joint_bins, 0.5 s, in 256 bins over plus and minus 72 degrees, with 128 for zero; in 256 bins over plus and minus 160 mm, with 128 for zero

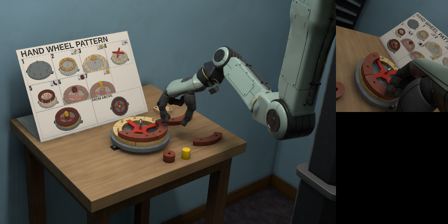R joints 9 -3 103 33 -73 -55, 529 52 88, 8 4 -100, 72 69 8, 38, tips 19 28 149, 30 84 150, 8 85 150, -13 48 79. Torso joints 839. Base. Camera -702 858 854, 75 -48 -45, -51 -86 6

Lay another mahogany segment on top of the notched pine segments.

155 116 136 134 135 127 83 128 128 128 128 128 128 128 128 128 128 128 128 128 128 128 128
